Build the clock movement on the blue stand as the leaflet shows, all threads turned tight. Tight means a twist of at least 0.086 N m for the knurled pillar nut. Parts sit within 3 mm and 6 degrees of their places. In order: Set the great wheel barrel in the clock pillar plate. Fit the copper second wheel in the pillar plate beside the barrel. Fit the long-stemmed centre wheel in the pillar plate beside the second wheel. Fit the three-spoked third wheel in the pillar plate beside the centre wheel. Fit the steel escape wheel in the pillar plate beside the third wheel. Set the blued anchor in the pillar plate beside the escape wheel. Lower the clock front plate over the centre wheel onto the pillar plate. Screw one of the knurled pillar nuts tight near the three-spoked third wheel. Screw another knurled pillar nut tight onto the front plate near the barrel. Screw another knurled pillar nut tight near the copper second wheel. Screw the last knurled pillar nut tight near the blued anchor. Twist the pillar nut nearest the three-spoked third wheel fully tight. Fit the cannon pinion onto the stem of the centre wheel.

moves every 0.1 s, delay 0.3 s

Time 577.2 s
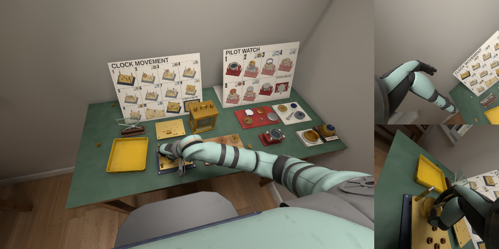C555 R480651315494600505412492547006t515525590i516550592m506537553e576613287 L426522353500600500520500402081t513510603i518411604m503410605e393509273 E488553

R501484499t500500501
R502474500t500503500i499501500m500499503
R504467501500499500500t500504499m500500505
R512469504500497500500t500504500m500500505
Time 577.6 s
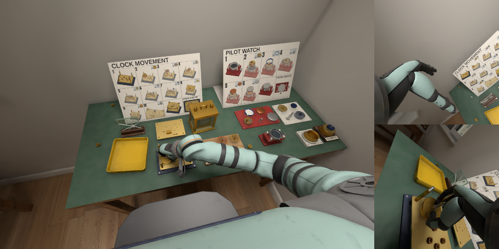C555 R481650315494600505412492547010t515522590i516552592m506537553e576613287 L426522352500600500520500402081t513510603i518411604m503410605e393509273 E488553

R525476509500494500500t500502500m500500505
R537484513499492500500m500500505
R546492516499490500500i499500499
R550497518499490500500
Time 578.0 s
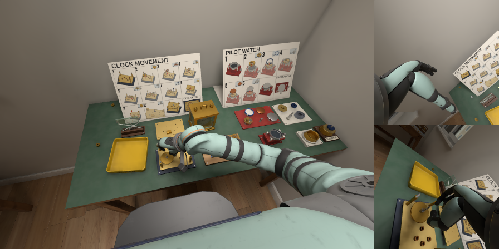C555 R483638316494600505411492546007t515525590i516553592m506537557e578609292 L426522352500600500520500402081t513510603i518411604m503410605e393509273 E488553

R550499518499490500500
R549499518500489500500
R549499518500489500500e532469493
R548499518499489499500e526473492
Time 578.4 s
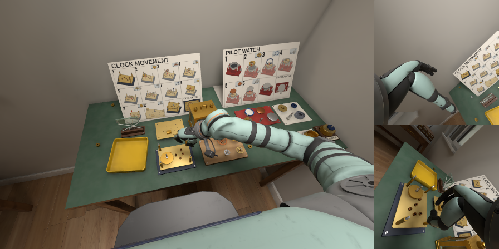C555 R499634322493600504406493534006t515526590i515553592m506537562e597597294 L426522352500600500520500402081t513510603i518411604m503410605e393509273 E488553

R547499517499489499500e520477493
R544500516500491500500
R537501513500494500500
R526502509500496499500
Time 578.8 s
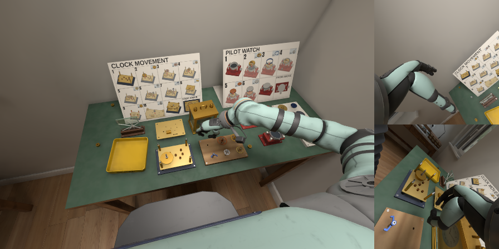C555 R523634331493600502402493517006t515526590i515553591m506537562e611583291 L426522352500600500520500402081t513510603i518411604m503410605e392509273 E488553

R516505505
R509509502500499500500
R503514500
R500515499
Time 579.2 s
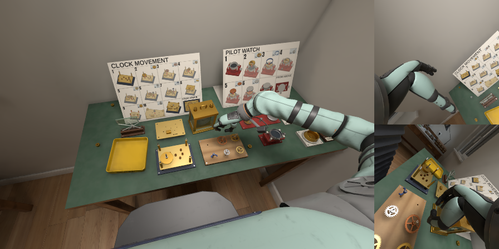C555 R539634337493600501401493507006t515526590i515553591m506537562e617577288 L426522352500600500520500402081t513510603i518411604m503410605e392509273 E488553

R499511499500500499500
R499507499
R499503498
hold
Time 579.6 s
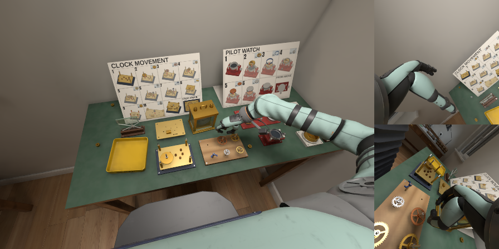C555 R542640338492600501400492506006t515526590i515553591m506537562e616580287 L426522352500600500520500402081t513510603i518411604m503410605e393509273 E488553

R500499499
hold
hold
hold
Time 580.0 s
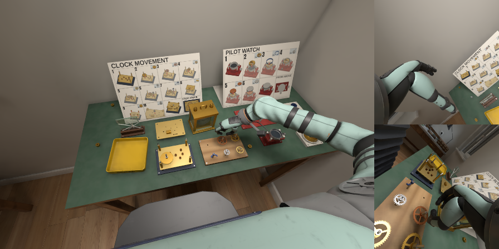C555 R542643338493600500400493506006t515526590i515553591m506537562e615582287 L426522352500600500520500402081t513510603i518411604m503410605e393509273 E488553

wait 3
R499499498
hold
R499498499
hold
hold
R500503499
R500508499
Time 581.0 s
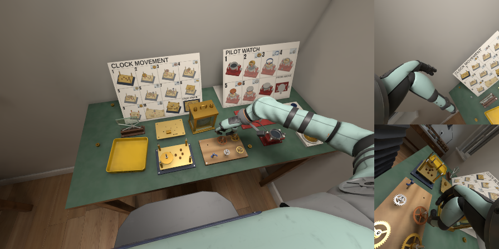C555 R542643338493600501400493506006t515526590i515553591m506537562e615582287 L426522352500600500520500402081t513510603i518411604m503410605e392509273 E488553

R500512499
R499515499
R499517499
R500516499
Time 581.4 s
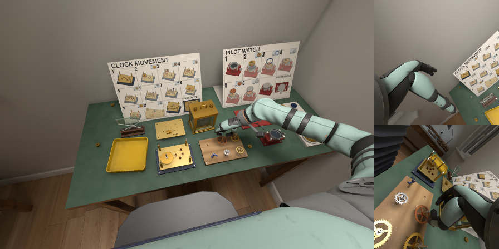C555 R542646338493600500400493506006t515526590i515553591m506537562e615583287 L426522352500600500520500402081t513510603i518411604m503410605e393509273 E488553

R500512499
R500509498
R500506498
R500503499
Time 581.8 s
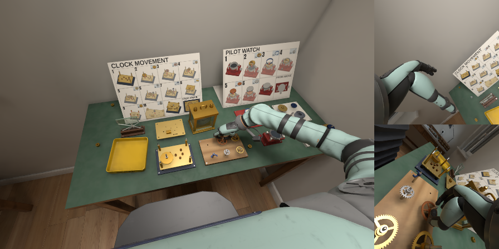C555 R542653338493600500400493506006t515526590i515553591m506537562e612587286 L426522352500600500520500402081t513510603i518411604m503410605e393509273 E488553

hold
hold
Rt500502501i500498501
Rt500504501i501496501
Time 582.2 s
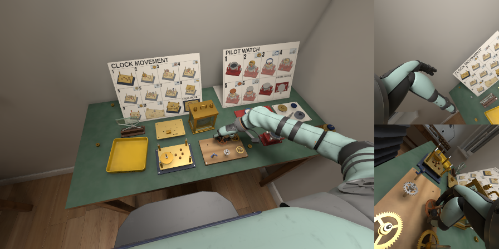C555 R542656338493600501400493506006t515526590i515553591m506537562e611589286 L426522352500600500520500402081t513510603i518411604m503410605e392509273 E488553

hold
R499501499t500498501i501495500
Ri500495500
Ri500495500
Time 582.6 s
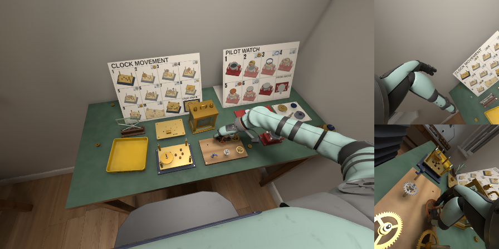C555 R542656338493600501400493506003t515528590i515551592m506537562e611589286 L426522353500600500520500402081t513510603i518411604m503410605e393509273 E488553

Ri500495500
Rt500502500i500499499
Rt501505499i501498498m500500498
Rt501507498i501497497m500500497
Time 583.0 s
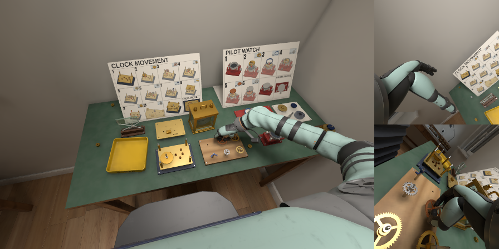C555 R542656338493600501400493506002t514526590i516545592m506537562e611589286 L426522353500600500520500402081t513510603i518411604m503410605e393509274 E488553

Ri501496497
Ri501494498m500500497
hold
Rm500500497
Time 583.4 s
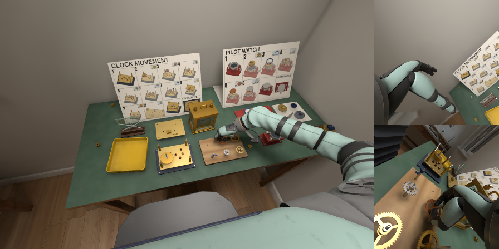C555 R542656338493600501400493506001t515527589i516546591m506537560e611589286 L426522353500600500520500402081t513510603i518411604m503410605e392509273 E488553

hold
R500499499
R500490498i500495497m500500498
R499479498
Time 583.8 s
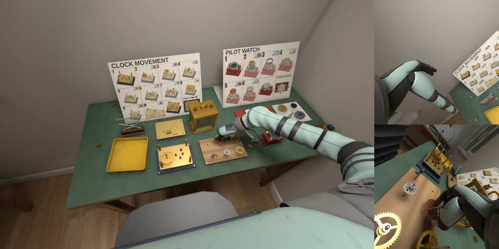C555 R542656338493600501400493506001t515527590i517545592m506537557e611589286 L426522353500600500520500402081t513510603i518411604m503410605e393509273 E488553

R495467498i500496497m500500498
R488460496m500500498
R476463492i501495497
R464470489m500501498
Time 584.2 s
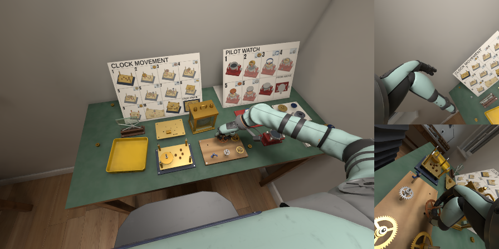C555 R541652337493600501400493506001t515527590i516545592m506537555e612587286 L426522352500600500520500402081t513510603i518411604m503410605e393509273 E488553

R456480488
R451489486
R449495485
R449497485
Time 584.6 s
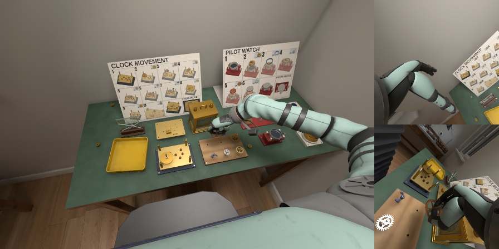C555 R529636335494600501400494506001t515528590i516545592m506538553e613581291 L426522352500600500520500402081t513510603i518411604m503410605e392509273 E488553

R449498485
R450499485
R454500486
R459501487e465517507
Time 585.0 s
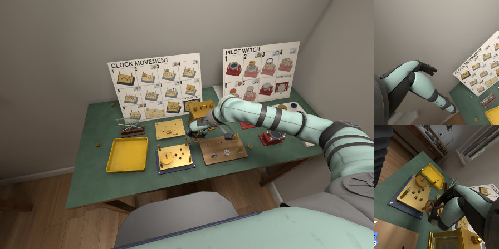C555 R507634329494600500400494506001t515528590i516545592m506538552e602586299 L426522352500600500520500402081t513510603i518411604m503410605e393509273 E488553

R468503490
R477505492
R487509495
R495512498
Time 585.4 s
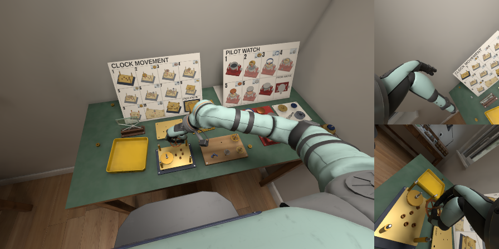C555 R488635323494600500400494506001t515528590i516545592m506538552e586593305 L426522352500600500520500402081t513510603i518411604m503410605e393509273 E488553

R500511499
R501508499
R501505499
hold
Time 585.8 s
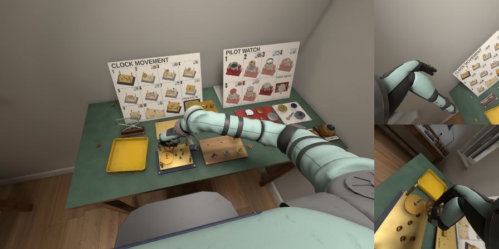C555 R482639322494600500400494506001t515528590i516545592m506538552e579597304 L426522352500600500520500402081t513510603i518411604m503410605e393509273 E488553

R500500499
hold
hold
hold
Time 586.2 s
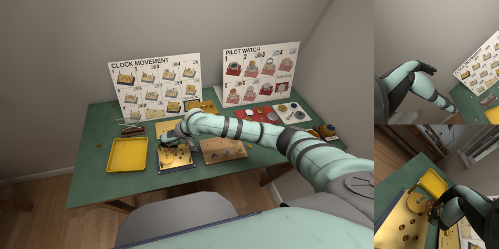C555 R482642322493600500400493506001t515528590i516545592m506538552e579598303 L426522352500600500520500402081t513510603i518411604m503410605e393509273 E488553

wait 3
R501498499
hold
R501499499
R501499499
hold
hold
R500501498501500500500
R499503497
R499505497502500500500
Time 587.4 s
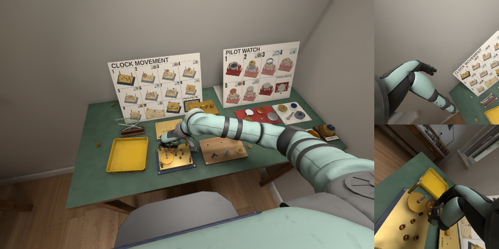C555 R483642322493600500400493506001t515528590i516545592m506538552e579598303 L426522352500600500520500402081t513510603i518411604m503410605e393509273 E488553

R499507498503500500500
R500508498503500500500
R501507499
R501507499501500500500
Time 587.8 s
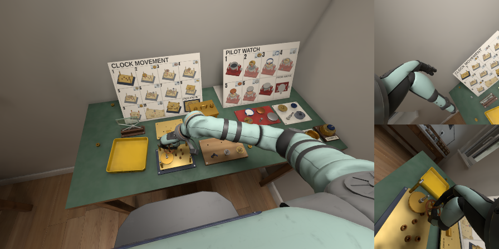C555 R482644322493600502400493506001t515528590i516545592m506538552e579600302 L426522352500600500520500402081t513510603i518411604m503410605e393509273 E488553

R501506499
R500504499
R500502499
hold
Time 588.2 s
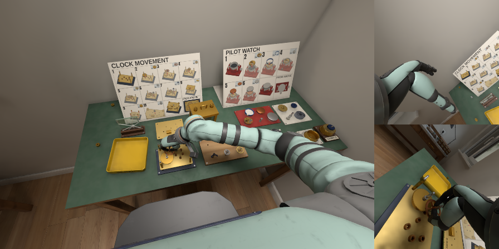C555 R482649321493600505400493506001t515528590i516545592m506538552e578602301 L426522352500600500520500402081t513510603i518411604m503410605e393509273 E488553

hold
Rt500503499i501497498
Rt500499500i500499500
Ri500501500
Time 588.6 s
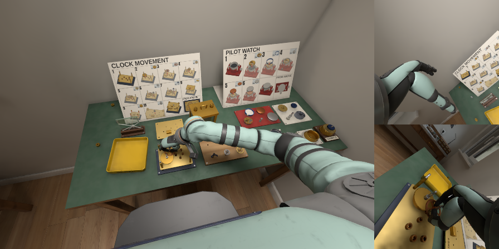C555 R482650322493600505400493506001t515528590i516545592m506538552e578602300 L426522352500600500520500402081t513510603i518411604m503410605e393509273 E488553

Rt500498500i499502500
Rt500498500i499503500
Rt500497500i500503500
Rt500495500i500504500
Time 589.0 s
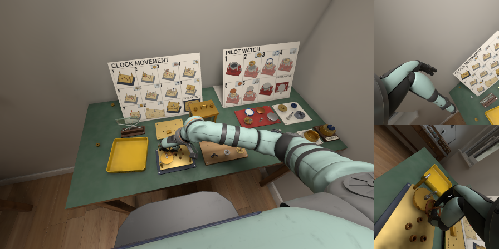C555 R482650322494600505400493506003t515527590i516546592m506538552e578602300 L426522352500600500520500402081t513510603i518411604m503410605e393509273 E488553

Ri500504500
R501493499i499503500
R501484499t500500501i499503500m500498510
R506475500t500503501
R514469503500501500500t500504501i500501500
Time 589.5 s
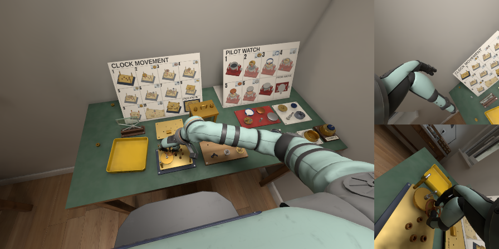C555 R482650322494600505400493506009t514522589i515550591m506538552e578602300 L426522352500600500520500402081t513510603i518411604m503410605e393509273 E488553

R525470506500505500500t499500500i500499500
R537478508499510500500t500502499i501496499m500501500
R544486510499514500500t500500499i500499500m499501500
R545492511499516500500t500503499i500498499e535492481
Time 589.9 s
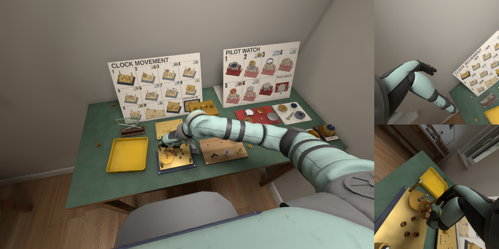C555 R485640322494600505400493507008t514524590i515553591m506536561e582598303 L426522352500600500520500402081t513510603i518411604m503410605e393509273 E488553

R544497511499517500500t500501501i499502501m500500501
R544499511499518500500
R544499511499517500500
R544499511500517500500i500501500
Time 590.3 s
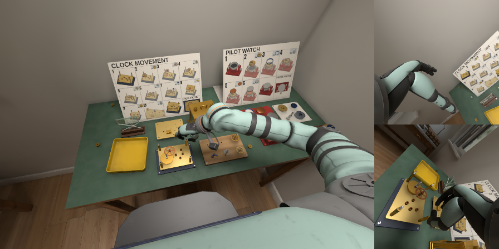C555 R503634327494600505404493526006t514525589i515551591m505537562e597593297 L426522352500600500520500402081t513510603i518411604m503410605e393509273 E488553

R544499511500518500500
R544499510499518500500
R544499510499517500500
R544500510500517501500
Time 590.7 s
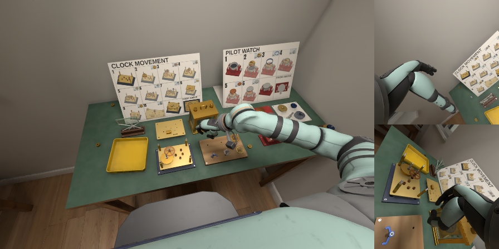C555 R522634332495600505414493550006t514525591i515553592m506537562e611588287 L426522353500600500520500402081t513510603i518411604m503410605e393509273 E488553

R542501510500516500500
R539502510500512500500
R532503508500508500500
R523505505
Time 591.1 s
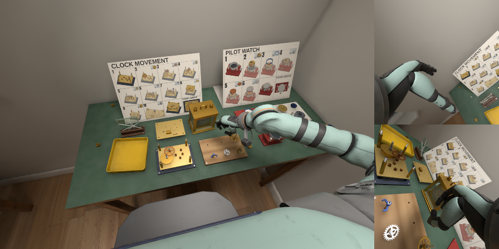C555 R542634337495600505430493571007t514526591i515553592m506537562e621581277 L426522353500600500520500402081t513510603i518411604m503410605e392509273 E488553

R514509503
R506513501500501500500
R500513499
R499510498
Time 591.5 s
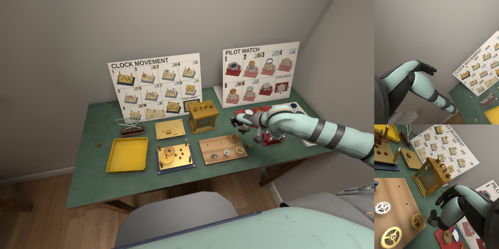C555 R555635340495600505440493580007t514526591i515553592m506537562e625575272 L426522353500600500520500402081t513510603i518411604m503410605e392509273 E488553

R499507498
R500503499
hold
R499499499
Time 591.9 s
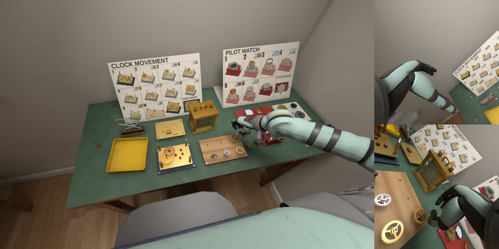C555 R558642341495600505441493580007t514526591i515553592m506537562e624578271 L426522353500600500520500402081t513510603i518411604m503410605e392509273 E488553

hold
hold
hold
hold
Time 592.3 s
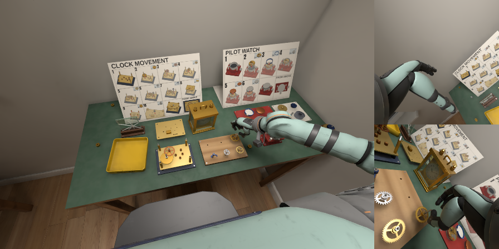C555 R558643341495600505441493580007t514526591i515553592m506537562e624579271 L426522353500600500520500402081t513510603i518411604m503410605e392509273 E488553

hold
hold
R499498499
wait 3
R499503499
R500507499
R500511499
R500515499
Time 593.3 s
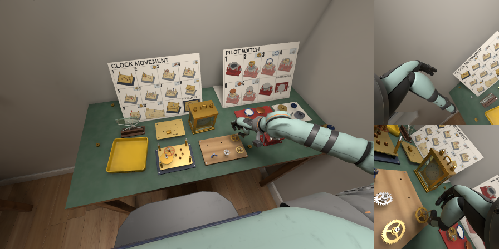C555 R557643341495600505441493580007t514526591i515553592m506537562e624579271 L426522353500600500520500402081t513510603i518411604m503410605e392509273 E488553

R500515499
R500513499
R500511499
R500508499
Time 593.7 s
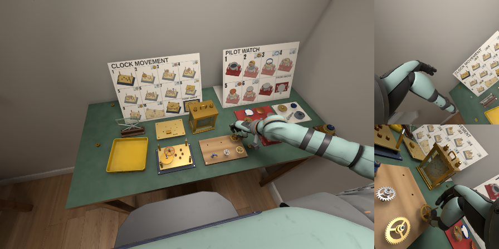C555 R557649341495600505441493580007t514526591i515553592m506537562e622583271 L426522353500600500520500402081t513510603i518411604m503410605e392509273 E488553

R499505499
R499503499
R500501499
hold
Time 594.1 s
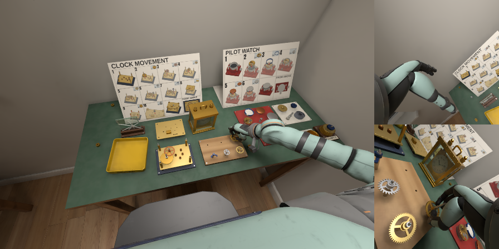C555 R558654341495600505441493580007t514526591i515553592m506537562e621586270 L426522353500600500520500402081t513510603i518411604m503410605e392509273 E488553

Rt501500501
Rt500499501i500498500
Ri500495500
hold
Ri500495501
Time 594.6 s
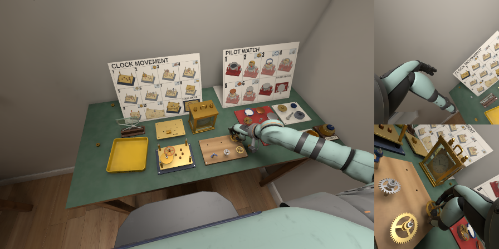C555 R558655341495600505441493580006t515526590i515553591m506537562e621587271 L426522353500600500520500402081t513510603i518411604m503410605e393509274 E488553

Ri500495501
Ri501495500
Ri500497500
Rt500503499i500499499m500500499
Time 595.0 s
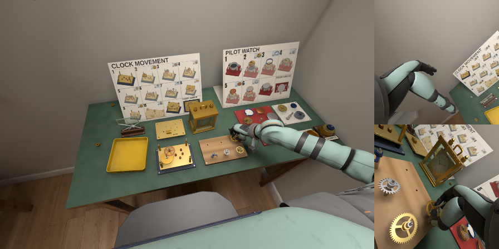C555 R558655341495600505441493580004t515526590i515548592m506537562e621587271 L426522353500600500520500402081t513510603i518411604m503410605e393509274 E488553

Rt501505499i501497498m500500497
Rt501507498i501496497
Rt501505498m500500497
Rt501506498i501494497m500500497
hold
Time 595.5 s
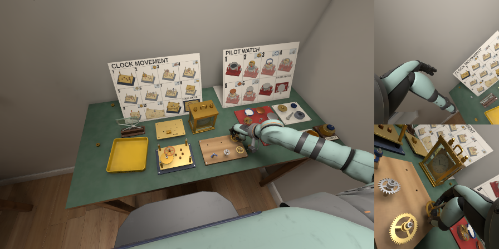C555 R558655341495600505441493580001t514527590i516545591m506537561e621587271 L426522353500600500520500402081t513510603i518411604m503410605e393509274 E488553

hold
R500490499m500500497
R499478498e505492499
R495466497t500505499i500495498
R489459496t500503500i500497499m500500498
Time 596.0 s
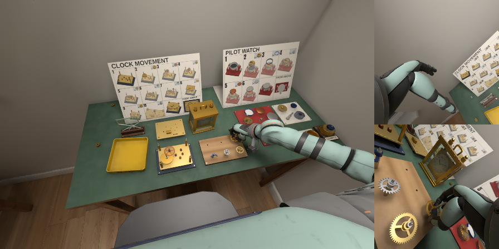C555 R558655341495600505441493580001t515527589i516545591m506537557e621587271 L426522353500600500520500402081t513510603i518411604m503410605e393509273 E488553

R477461492t500503499i500496498m500501499
R466468488t501504498m500501499
R457479486t501505498i501495497m500501499
R452488484t501506498
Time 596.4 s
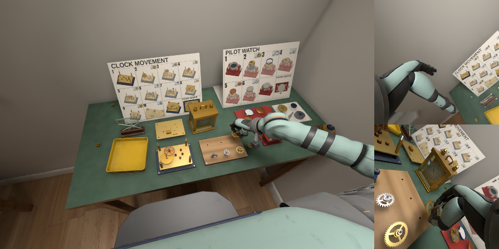C555 R555642340496600506441493580001t515527590i516545592m506537555e623581271 L426522353500600500520500402081t513510603i518411604m503410605e392509273 E488553

R451494483i501494497
R450497483t500507497i501493496
R450498483
R450499483
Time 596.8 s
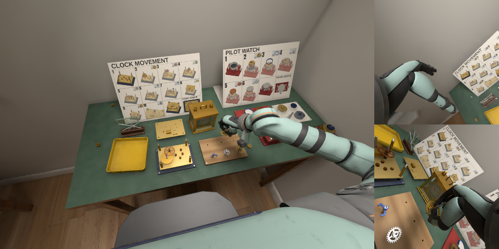C555 R538633335496600505441493580001t515528590i516545592m506538553e617588276 L426522353500600500520500402081t513510603i518411604m503410605e393509273 E488553

R450499483
R451499483
R455500484
R460501486
